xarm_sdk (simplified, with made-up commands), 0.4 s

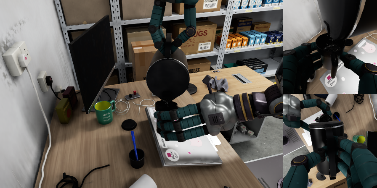R 753 -219 435, 14 11 -98, 90 -44 8, 0, tips 0 -10 229, 37 7 234, 0 11 234, -37 2 231. L 794 -90 205, 76 -48 -43, -62 -73 -29, 57, tips 0 45 231, 37 -40 234, 0 -41 234, -37 -38 234. Camera 987 419 682, -16 -82 -55, -98 22 -4
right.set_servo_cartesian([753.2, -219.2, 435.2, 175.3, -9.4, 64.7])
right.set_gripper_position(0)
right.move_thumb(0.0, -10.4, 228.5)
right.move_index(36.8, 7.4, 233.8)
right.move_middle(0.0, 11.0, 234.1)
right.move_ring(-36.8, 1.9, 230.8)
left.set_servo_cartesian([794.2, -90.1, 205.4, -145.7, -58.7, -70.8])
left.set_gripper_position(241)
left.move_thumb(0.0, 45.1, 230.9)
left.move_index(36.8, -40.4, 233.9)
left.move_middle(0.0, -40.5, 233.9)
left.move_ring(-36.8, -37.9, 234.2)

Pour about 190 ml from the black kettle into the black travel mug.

right.set_servo_cartesian([752.2, -220.7, 438.0, 175.1, -8.8, 64.8])
right.move_thumb(0.0, 17.5, 213.4)
right.move_index(36.9, -5.1, 228.4)
right.move_middle(0.0, -9.2, 225.5)
right.move_ring(-36.9, -14.9, 221.0)
left.set_servo_cartesian([793.4, -90.1, 206.6, -145.6, -58.8, -70.8])
left.set_gripper_position(179)
left.move_thumb(0.0, 7.5, 217.2)
left.move_index(36.9, -22.6, 228.6)
left.move_middle(0.0, -19.9, 228.2)
left.move_ring(-36.9, -18.6, 228.2)
